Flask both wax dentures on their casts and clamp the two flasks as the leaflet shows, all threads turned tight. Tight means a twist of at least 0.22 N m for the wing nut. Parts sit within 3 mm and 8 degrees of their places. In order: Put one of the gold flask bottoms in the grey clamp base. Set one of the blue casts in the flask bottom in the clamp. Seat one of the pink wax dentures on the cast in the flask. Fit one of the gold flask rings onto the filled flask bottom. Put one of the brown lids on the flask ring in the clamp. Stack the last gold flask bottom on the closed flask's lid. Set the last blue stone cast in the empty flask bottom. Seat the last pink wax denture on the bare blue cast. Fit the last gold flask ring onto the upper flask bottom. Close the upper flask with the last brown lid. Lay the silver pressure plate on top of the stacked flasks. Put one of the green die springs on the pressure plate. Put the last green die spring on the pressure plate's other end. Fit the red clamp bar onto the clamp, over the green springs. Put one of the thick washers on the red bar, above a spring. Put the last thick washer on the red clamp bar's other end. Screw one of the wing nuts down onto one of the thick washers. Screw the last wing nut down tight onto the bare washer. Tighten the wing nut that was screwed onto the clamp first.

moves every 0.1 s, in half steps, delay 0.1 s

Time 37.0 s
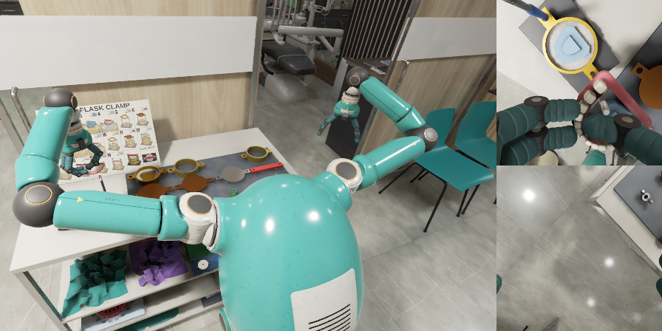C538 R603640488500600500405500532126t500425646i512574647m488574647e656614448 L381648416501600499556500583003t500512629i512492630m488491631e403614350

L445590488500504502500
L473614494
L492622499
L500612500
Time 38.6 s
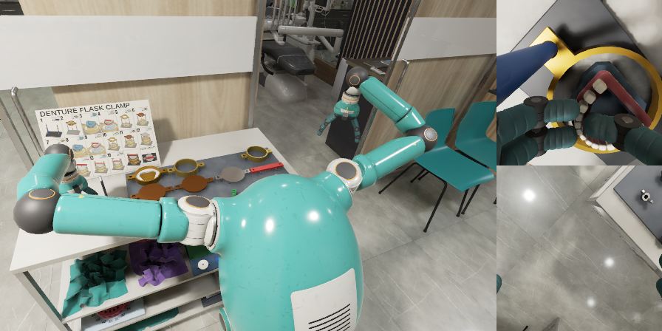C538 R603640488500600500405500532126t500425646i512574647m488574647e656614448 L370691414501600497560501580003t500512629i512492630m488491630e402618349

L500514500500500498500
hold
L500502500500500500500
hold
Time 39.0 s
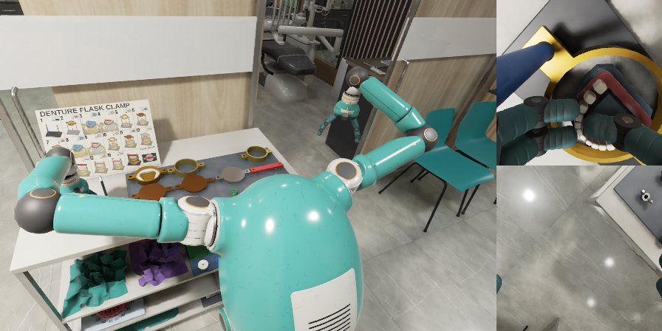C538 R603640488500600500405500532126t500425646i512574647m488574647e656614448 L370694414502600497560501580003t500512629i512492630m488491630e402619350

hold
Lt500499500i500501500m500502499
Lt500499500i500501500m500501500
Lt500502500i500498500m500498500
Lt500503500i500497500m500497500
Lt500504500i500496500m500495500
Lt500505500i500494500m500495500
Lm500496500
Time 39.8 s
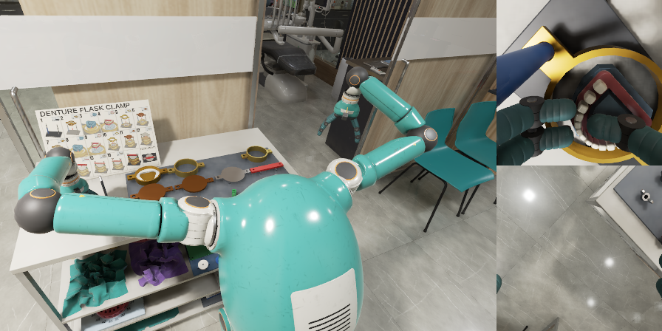C538 R603640488500600500405500532126t500425646i512574647m488574647e656614448 L370694414502600497560501580010t500515629i512489630m488488631e402619350

Lt500504500
hold
Lt500500501
Lt500499500
hold
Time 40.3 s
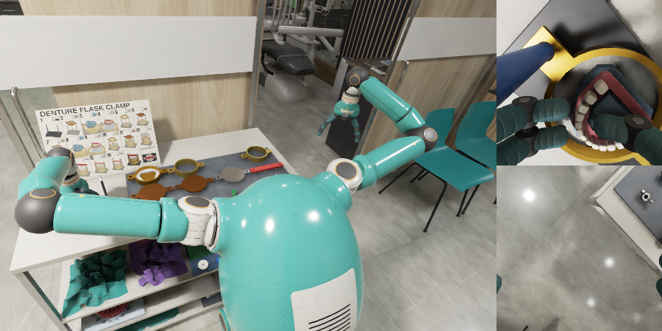C538 R603640488500600500405500532126t500425646i512574647m488574647e656614448 L370694414502600497560501580017t500518629i512485630m488485631e402619350

L500494500t500499500
L500480500t500498500
L500470500
L500468500t500499500
L500476500
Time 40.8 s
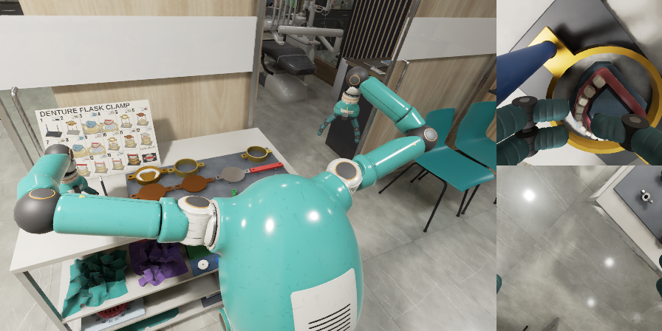C538 R603640488500600500405500532126t500425646i512574647m488574647e656614448 L370690414502600497560501580015t500517629i512485630m488485631e402618350

L500488500
L500498500
hold
hold
hold
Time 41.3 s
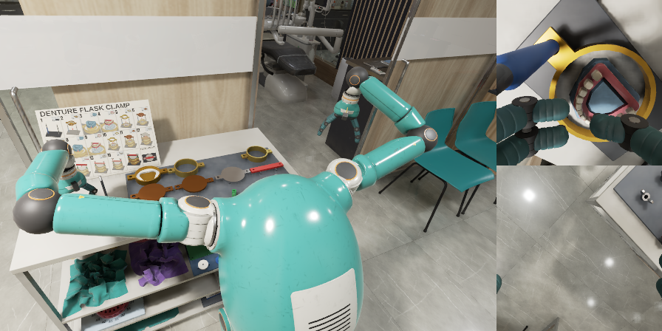C538 R603640488500600500405500532126t500425646i512574647m488574647e656614448 L370687414502600497560501580015t500516629i512485630m488485631e403618349

Li500499501
Lt500507507i500493507m500493507
Lt500524516i500475516m500475516
Lt500543517i500461516m500460516
Lt500547509i500455509m500455509
Lt500531501
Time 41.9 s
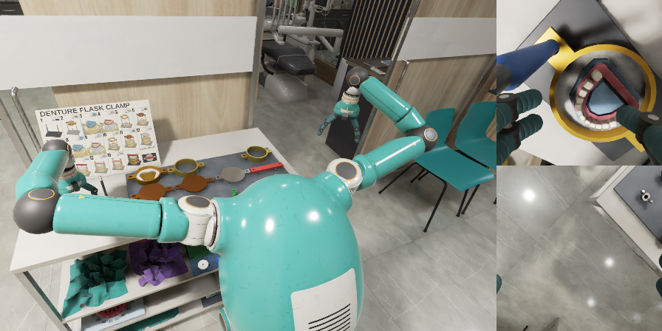C538 R603640488500600500405500532126t500425646i512574647m488574647e656614448 L370687414502600497560501580078t500549648i512454648m488454648e403618349

Lt500518497i500481498m500481498
Li500491498m500491498
hold
Lt500500499i500500499m500500499
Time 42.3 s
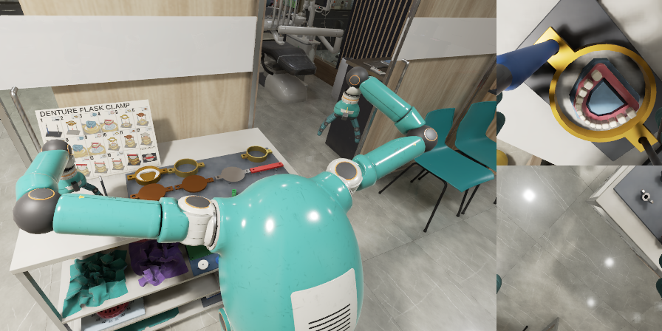C538 R603640488500600500405500532126t500425646i512574647m488574647e656614448 L370687414502600497560501580126t500574646i512428647m488428647e403618349

L500490500t500498500i500501500m500501500
L500478500t500499500m500500499
L500452500t500498500i500501500m500501500
L500426500t500499500i500500499m500500499
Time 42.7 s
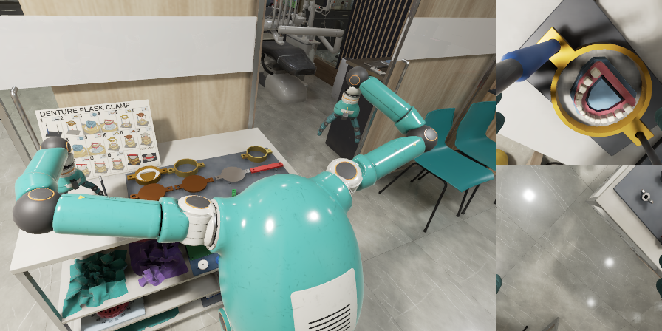C538 R603640488500600500405500532126t500425646i512574647m488574647e656614448 L371683414502600497560501580126t500573646i512428647m488428647e403617349

L500402500t500498501i500501501m500502501
L500386500t500499500i500501500m500501500
L505380507500502500500t500498501i500502501m500502501
L514384516500506500500t500494501i500505501m500505501
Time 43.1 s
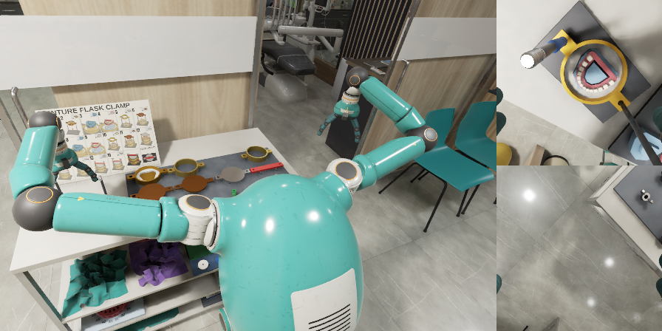C538 R603640488500600500405500532126t500425646i512574647m488574647e656614448 L371660414502600498560501580124t500571646i512430647m488430647e403615349

L537418541500518500500t500494501i500505501
L563460571500530500500t500502499i500499499m500499499
L579488589500536502500e495492564
L582498594500540502500
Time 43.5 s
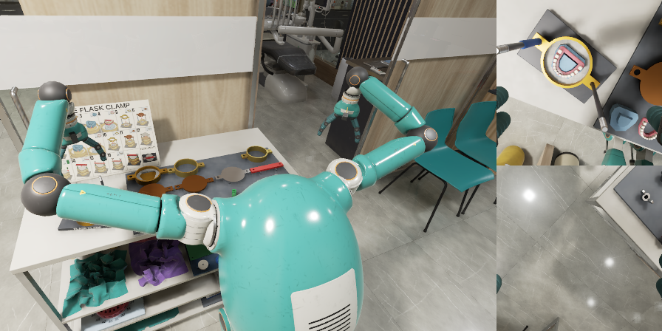C538 R603640488500600500405500532126t500425646i512574647m488574647e656614448 L381646425501600498572500569118t500568647i512432647m488432647e402614359

L582502594502540500500
L580508592502538500500
L580518592500538500500
L581528590500538500500
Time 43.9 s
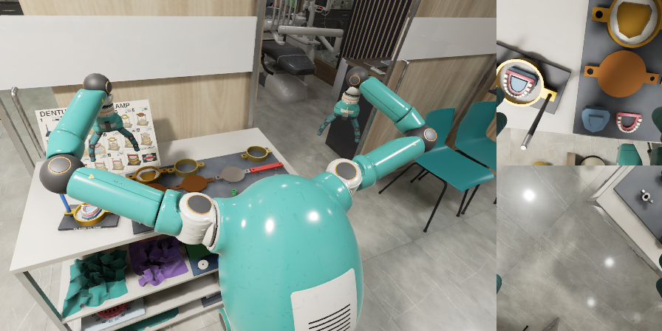C538 R603640488500600500405500532126t500425646i512574647m488574647e656615449 L399647446500600499590501545123t500571646i512430647m488431646e402614375

L577540587502536500500
L573550585502536500500
L571556582500536498500e522518578
L572558580500534498500e528514578
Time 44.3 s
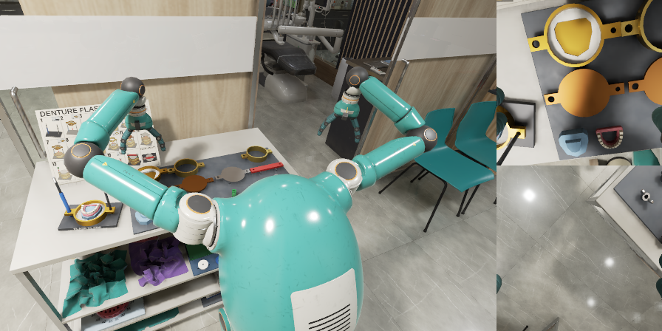C538 R603640488500600500405500532126t500425646i512574647m488574647e656615449 L415656466499600499598501518123t500571646i512430647m488430646e405617393

L572558580502534500500
L574560581502534500500
L572558580500534500500
L572556582502534500500
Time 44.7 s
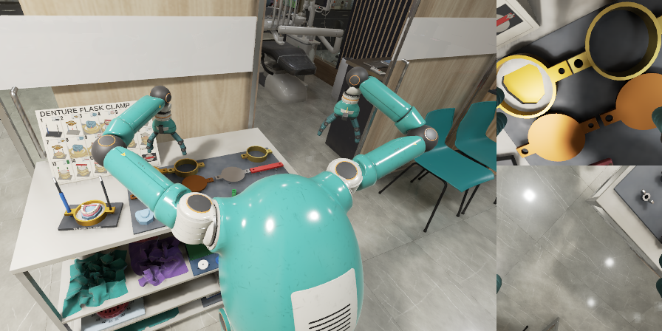C538 R603640488501600500405501532126t500425646i512574647m488574647e656614448 L431669484499600499600501491123t500571646i512430647m488430646e412621411

L565552573502532500500
L556546562500528500500
L540532546502520500500
L526520530502512500500
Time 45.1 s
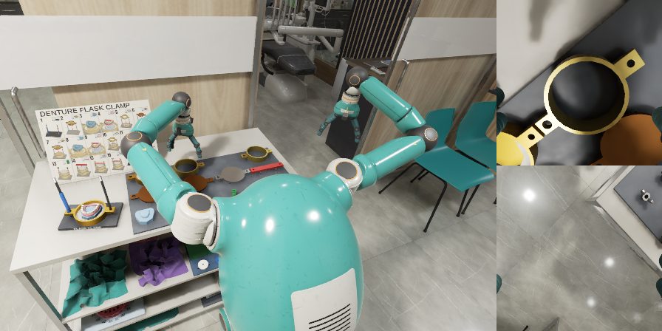C538 R603640488500600500405500532126t500425646i512574647m488574647e656614448 L445680499499600498595500469123t500571646i512430647m488430646e425627427

L512510514
hold
L500500500
hold
hold
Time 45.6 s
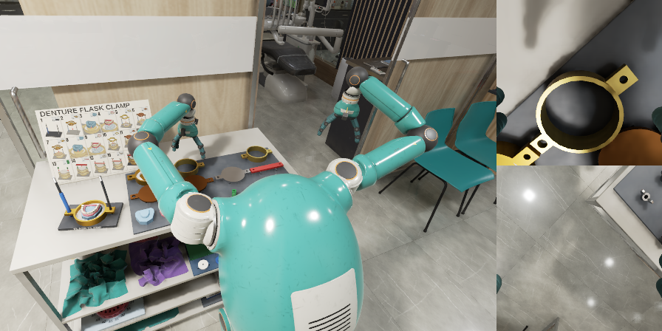C538 R603640488500600500405500532126t500425646i512574647m488574647e656614448 L447682502499600499594501466123t500571646i512430647m488430646e428629431

L499504496
L496512487
L492526473500500498500
L487538460
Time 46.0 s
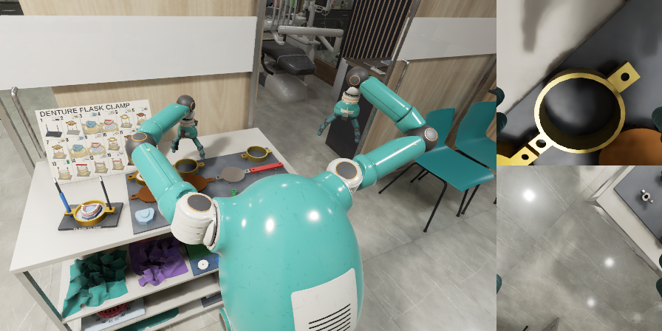C538 R603640488500600500405500532126t500425646i512574647m488574647e656614448 L447684500499600499594501466123t500571646i512430647m488430646e427630430

L488546466
L495550481
L499544494
L498530498
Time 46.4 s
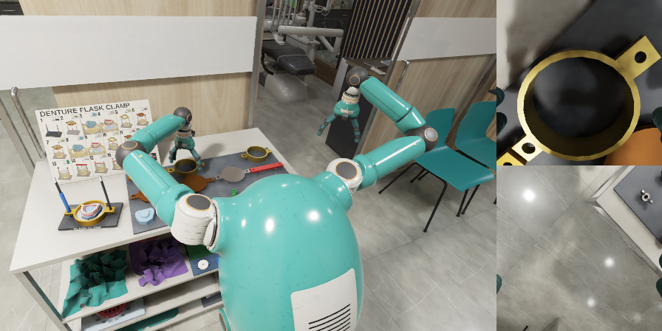C538 R603640488500600500405500532126t500425646i512574647m488574647e656614448 L445694494500600499594500466123t500571646i512430647m488430646e421634424

L500514500
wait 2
L500500500t500498500i500502500m500502500
Lt500495500i500505500m500505500
Lm500505500
Lt500496500i500504500m500505500
Li500504500m500505500
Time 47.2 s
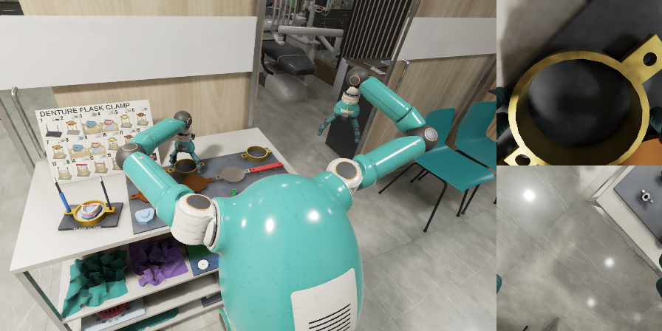C538 R603640488500600500405500532126t500425646i512574647m488574647e656614448 L445697494500600499594500466112t500565646i512436647m488436647e420636424

Lt500498500i500504500m500505500
Lt500498500i500504500m500505500
Lt500497500i500504500m500505500
Lt500497500i500505500m500505500
Lt500497500i500505500m500501500
Lt500500499i500505500
Lt500492501i500506501m500508501
Lt500478501i500515501m500518501
Lt500466499i500525500m500528500
Lt500465499i500527500m500528500
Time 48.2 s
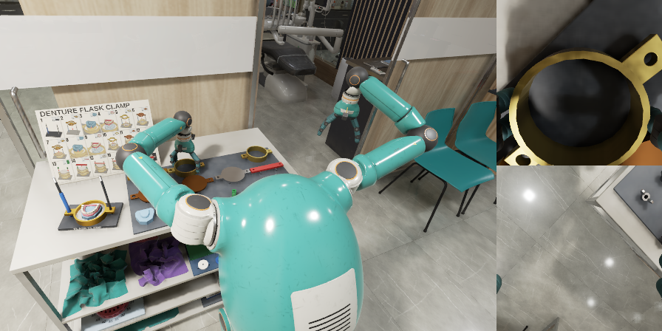C538 R603640488500600500405500532126t500425646i512574647m488574647e656614448 L445697494500600499594500466098t500559646i512444647m488444647e420636424

Lt500464498i500529499m500530499
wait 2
L500488500
L498470498
L489440492502502500500
L476418481502504500500
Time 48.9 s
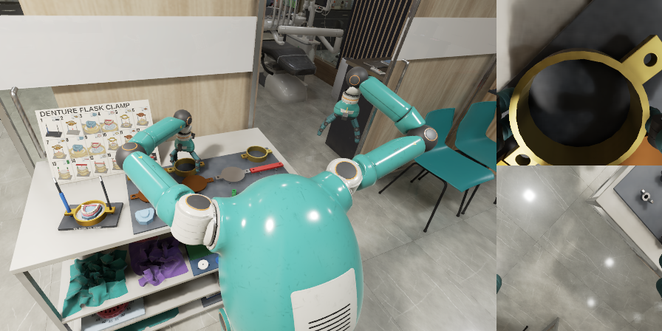C538 R603640488500600500405500532126t500425646i512574647m488574647e656614448 L445695494500600499594500466097t500559646i512444647m488444647e420635424

L451416461500506500500
L431424442498506500500
L420430435500506500500e455458427
L418430432500508500500
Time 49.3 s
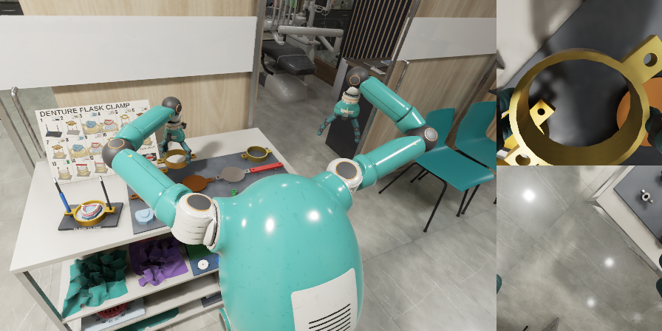C538 R603640488500600500405500532126t500425646i512574647m488574647e656614448 L435678485500600499593500462097t500559646i512445647m488444647e414627415

L418430432500508500500
L420430433498508500500
L420432435498508500500
L420432435500508500500
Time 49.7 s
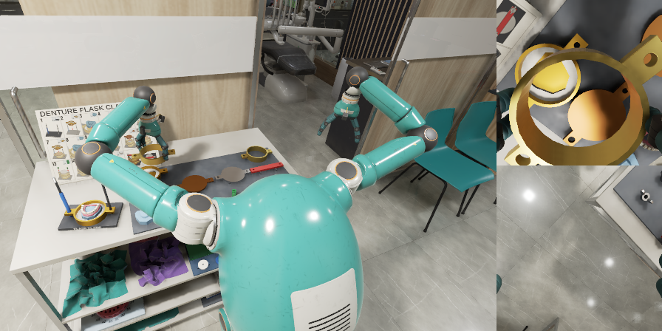C538 R603640488500600500405500532126t500425646i512574647m488574647e656614448 L417663470500600500590500457097t500559646i512445647m488444647e406620398

L417438430500508502500
L413444428498508502500
L411456427498508500500
L409470425500508500500
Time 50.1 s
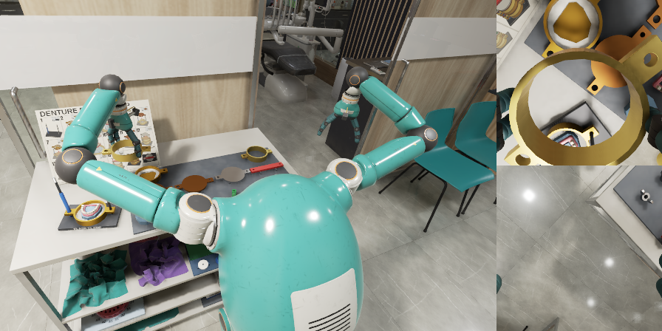C538 R603640488500600500405500532126t500425646i512574647m488574647e656614448 L398650455500600499587500451097t500559646i512445647m488444647e403616385

L406484423500508500500
L408494423500510500500
L417498430500508502500
L429498442500506502500
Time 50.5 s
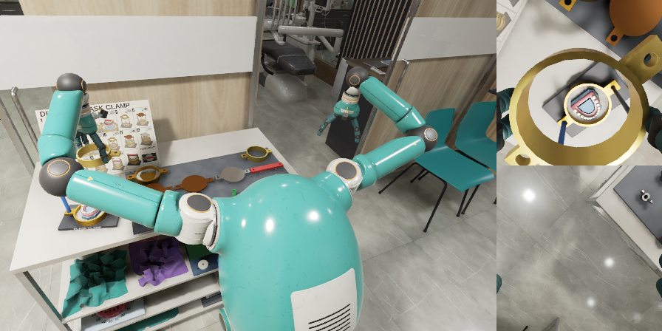C538 R603640488500600500405500532126t500425646i512574647m488574647e656614448 L378646438501600500584499445097t500559646i512445647m488444647e401615373

L451500459498504500500
L471498476498502502500
L487498490500502502500
hold
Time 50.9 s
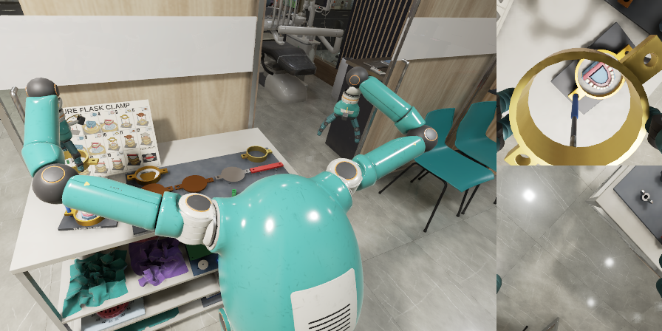C538 R603640488500600500405500532126t500425646i512574647m488574647e656614448 L366646428500600499582499442097t500559646i512445647m488444647e401616369

hold
hold
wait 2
L502496498
hold
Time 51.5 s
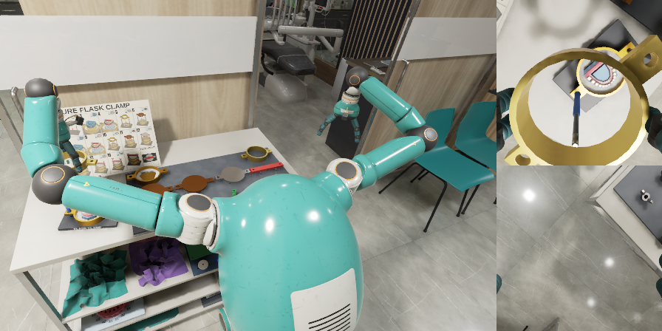C538 R603640488500600500405500532126t500425646i512574647m488574647e656614448 L366646428500600499581500442097t500559646i512445647m488444647e401616368

L502496500
hold
hold
L507500491
L517502482
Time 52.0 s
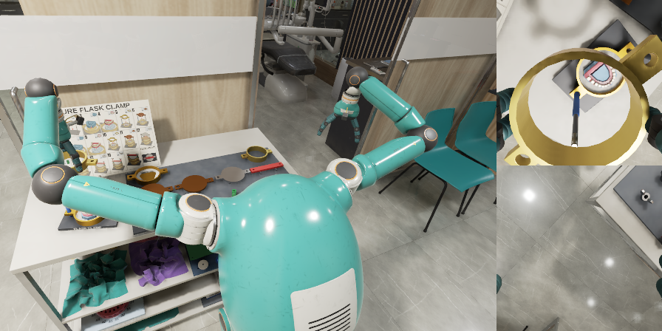C538 R603640488500600500405500532126t500425646i512574647m488574647e656614448 L366646428500600499581500442097t500559646i512445647m488444647e401616368

L528504470
L535506462498498500500
L529510468
L519512480500500498500
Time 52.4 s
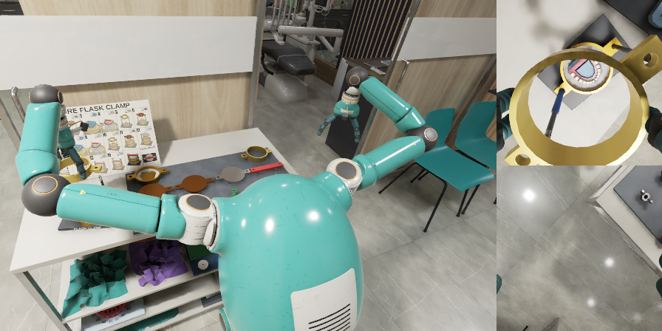C538 R603640488500600500405500532126t500425646i512574647m488574647e656614448 L372648421499600498582500443097t500559646i512445647m488444647e401615359

L509510491
L503508496
L500506500
L500506500
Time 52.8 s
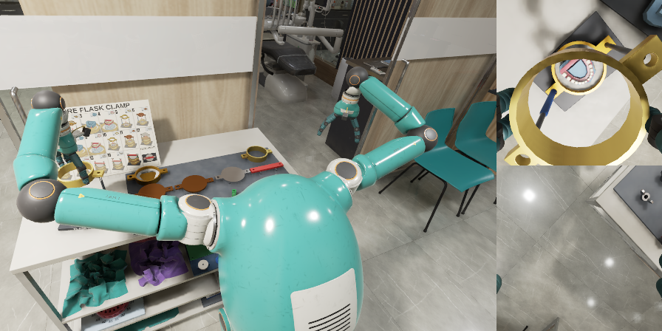C538 R603640488500600500405500532126t500425646i512574647m488574647e656614448 L374651419500600499582499442097t500559646i512445647m488444647e402615354

L500506500
L500504498
hold
L502498500
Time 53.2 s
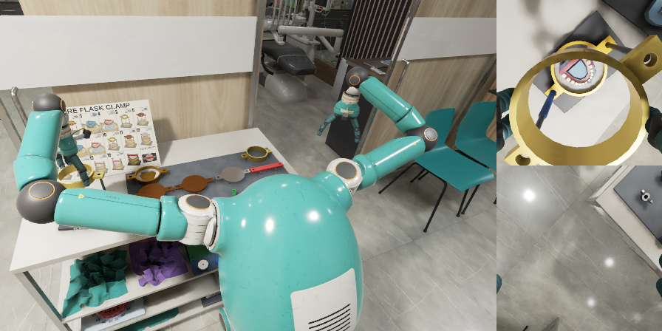C538 R603640488500600500405500532126t500425646i512574647m488574647e656614448 L374653419500600499582499442097t500559646i512445647m488444647e402615354

hold
hold
L500508500
L500522500
L500544500
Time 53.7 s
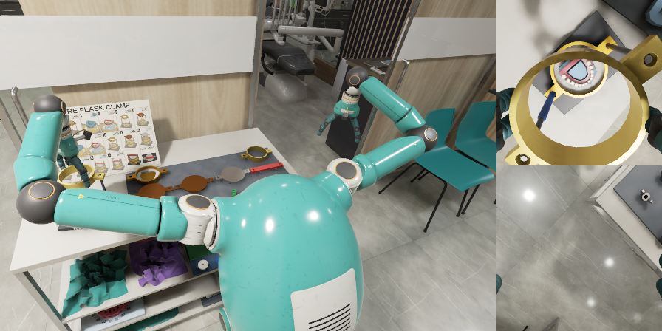C538 R603640488500600500405500532126t500425646i512574647m488574647e656614448 L374655419500600499582499442097t500559646i512445647m488444647e402615354

L500562500
L500576498
L500582498
L502582500
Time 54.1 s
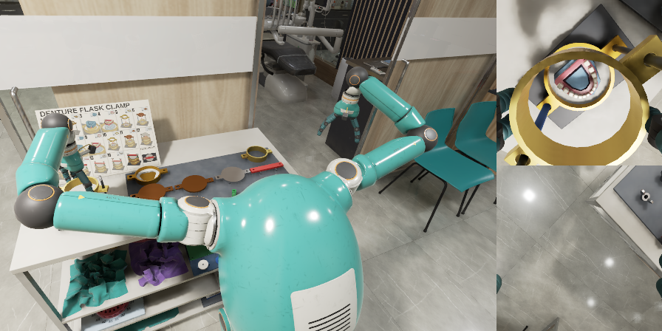C538 R603640488500600500405500532126t500425646i512574647m488574647e656614448 L374670419500600499582499442097t500559646i512445647m488444647e402616351

L502578500
L500562500
L500544500
L500528500
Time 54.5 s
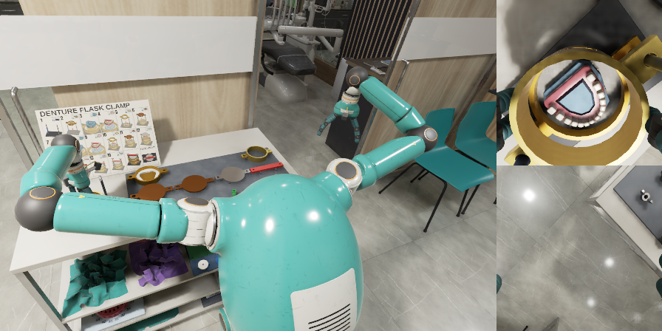C538 R603640488500600500405500532126t500425646i512574647m488574647e656614448 L374686419500600499582499442097t500559646i512445647m488444647e402618351

L500516500
hold
L500500498
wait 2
L500502500t500481501i500514501m500515501
Lt500501500i500500501m500500501
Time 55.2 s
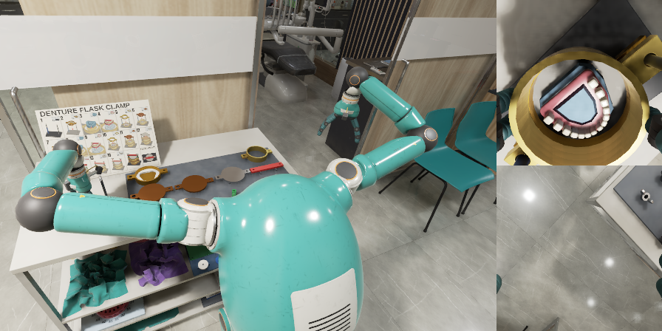C538 R603640488500600500405500532126t500425646i512574647m488574647e656614448 L374689419500600499582500442098t500559646i512444647m488444647e402619351

Lt500501500i500499500m500499500
Lt500502500i500498500m500498500
Lt500503500i500497500m500497500
Lt500507500i500492500m500492500
Lt500508500i500491500m500491500
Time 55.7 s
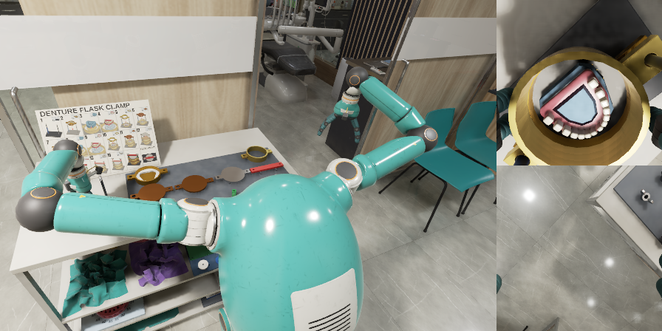C538 R603640488500600500405500532126t500425646i512574647m488574647e656614448 L374689419500600499582500442104t500562646i512441647m488441647e402619352

Lt500505500
L500500500
hold
hold
hold
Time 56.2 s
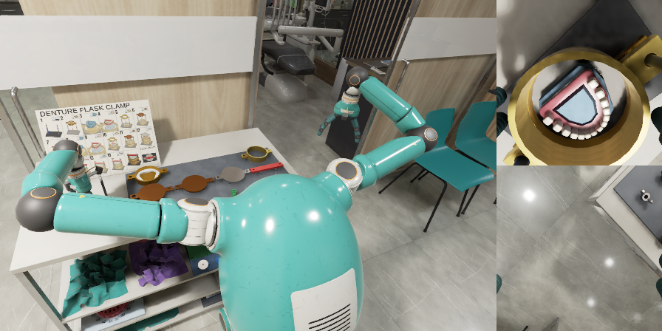C538 R603640488500600500405500532126t500425646i512574647m488574647e656614448 L374690419500600499582499442121t500570646i512432647m488432647e402619352

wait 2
L500488500t500499500m500501500
L500470500
L500442500
L500418500
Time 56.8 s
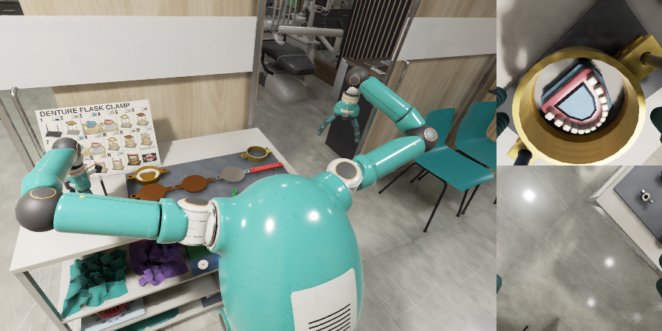C538 R603640488500600500405500532126t500425646i512574647m488574647e656614448 L374686419500600499582500442119t500569646i512432647m488433647e402618351

L500396500
L502382500
L504378503
L513386512498498500500
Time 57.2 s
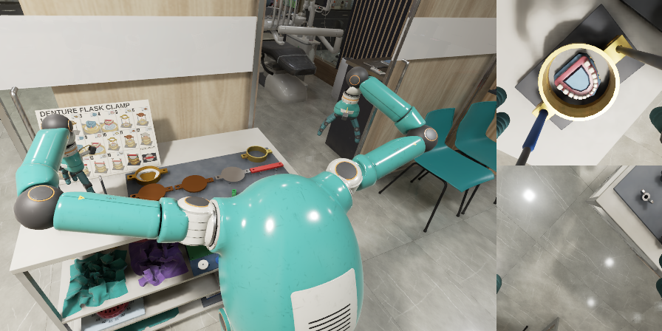C538 R603640488500600500405500532126t500425646i512574647m488574647e656614448 L374664419500600499582500442119t500569646i512432647m488433647e402616351

L542418536498492500500
L574456563500488500500
L591482575500486502500e494502558
L594498577500486500500e498500562
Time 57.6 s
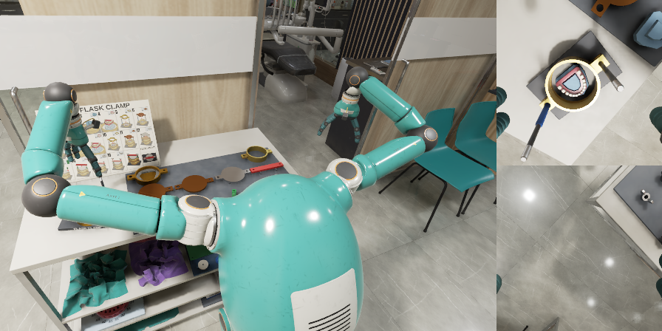C538 R603640488500600500405500532126t500425646i512574647m488574647e656614448 L383646427500600499585500447119t500569646i512432647m488433647e401616361

L592514577500486500500e499504564
L591530575500486500500e501508567
L582552568500488498500
L571578558500490498500
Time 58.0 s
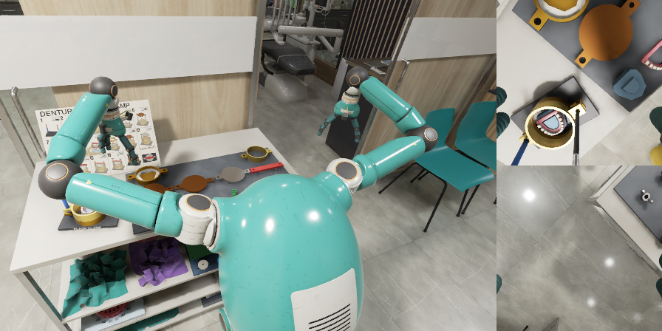C538 R603640488500600500405500532126t500425646i512574647m488574647e656614448 L403649444499600499590501456119t500569646i512432647m488433647e401617375

L556596548502490498500
L545604538502492498500
L538596531
L533582527500496500500
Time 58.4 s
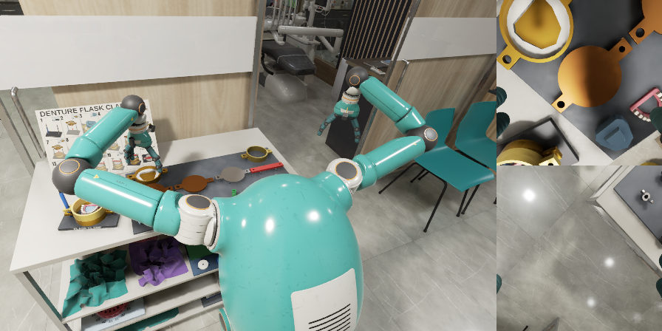C538 R603640488500600500405500532126t500425646i512574647m488574647e656614448 L416669455499600499593500463119t500569646i512432647m488433647e401624384

L522560517
L513534510502498500500
L505516505
hold
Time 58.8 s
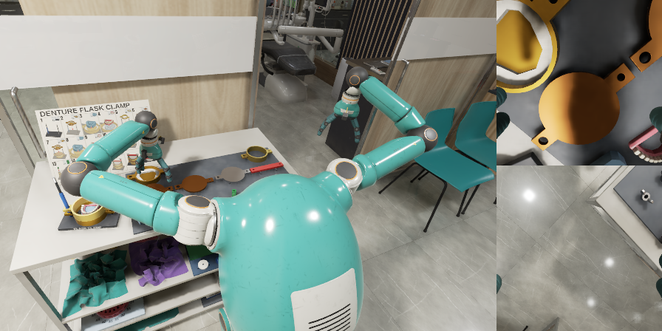C538 R603640488500600500405500532126t500425646i512574647m488574647e656614448 L422682459499600499594501465119t500569646i512432647m488433647e401629389

hold
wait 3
L498498500
hold
hold
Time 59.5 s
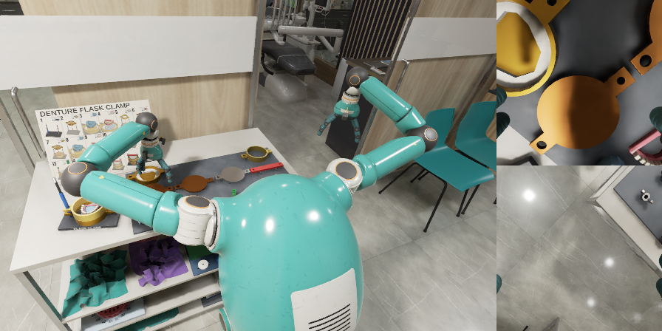C538 R603640488500600500405500532126t500425646i512574647m488574647e656614448 L422683459499600500594501465119t500569646i512432647m488433647e401630389

hold
L497508494
L494518485
L490534470500498500500
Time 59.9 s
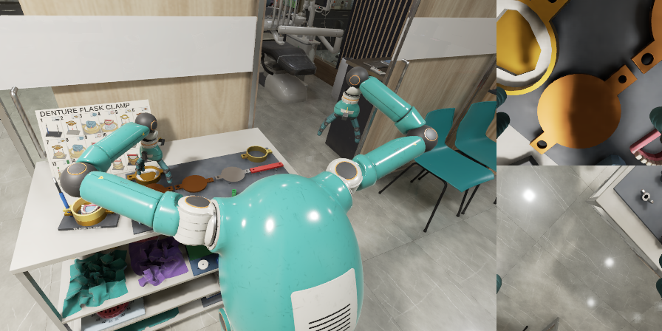C538 R603640488500600500405500532126t500425646i512574647m488574647e656614448 L421684458499600500594501465119t500569646i512432647m488433647e401630388

L489548462
L490554468e494504471
L493550479
L497536492
